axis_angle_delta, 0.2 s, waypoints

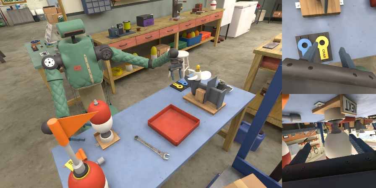R 862 -72 112, 41 88 -23, -91 40 -9, 110. L 604 725 107, 43 -5 -90, -10 -99 1, 61. Base. Camera 1565 40 776, -77 27 -57, 39 92 -9

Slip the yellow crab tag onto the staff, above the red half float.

right position: 0.0 0.0 0.0; rotation: 0.52 0.85 -0.14 0.1
left position: -0.5 2.1 -1.5; rotation: 0.69 0.56 0.46 1.1
base: 0.0 0.0 0.0
